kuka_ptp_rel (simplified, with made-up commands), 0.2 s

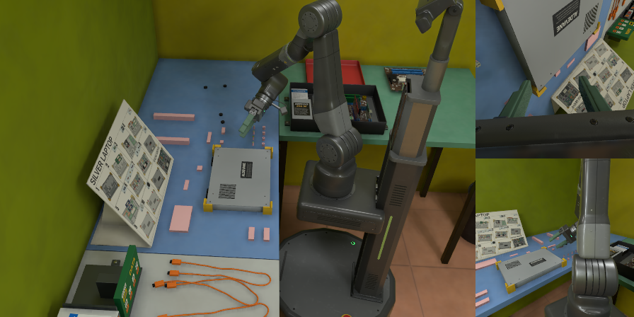R joints 33 26 107 60 72 -62, 407 -47 96, 37 74 -56, -11 63 77, 66. Torso joints 373. Base. Camera 95 1314 1151, 18 -74 -65, -97 -24 0

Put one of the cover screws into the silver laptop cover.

PTP_REL {A1 -0.12, A2 -0.65, A3 -0.67, A4 -2.72, A5 -1.03, A6 2.19}
GRIP(26.0)
